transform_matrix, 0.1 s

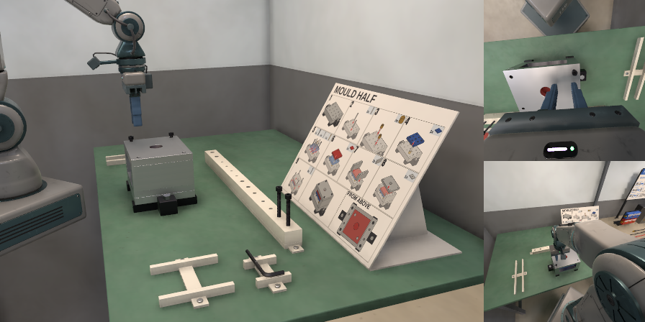R 301 -195 1038, 0 0 -100, 65 76 0, 27. Base. Camera -532 -1006 1263, 82 50 -29, 51 -86 -3
matrix: -0.757 0.653 0.003 0.301 0.653 0.757 0.000 -0.195 -0.002 0.002 -1.000 1.038; gripper: 0.027
base: 0.000 0.000 0.000

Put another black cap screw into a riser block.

matrix: -0.757 0.654 0.001 0.294 0.654 0.757 0.000 -0.248 -0.001 0.000 -1.000 1.045
